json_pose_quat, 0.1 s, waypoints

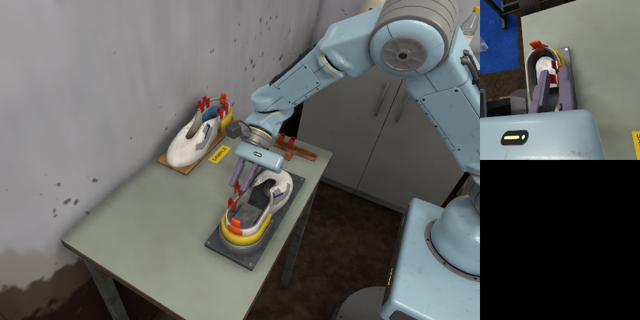R 550 189 126, 0 80 -60, 100 0 0, 16. Camera 325 630 638, 33 -66 -67, -87 -49 5
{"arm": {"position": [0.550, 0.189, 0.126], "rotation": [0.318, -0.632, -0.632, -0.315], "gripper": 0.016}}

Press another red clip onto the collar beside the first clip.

{"arm": {"position": [0.550, 0.187, 0.109], "rotation": [0.316, -0.637, -0.628, -0.317], "gripper": 0.000}}
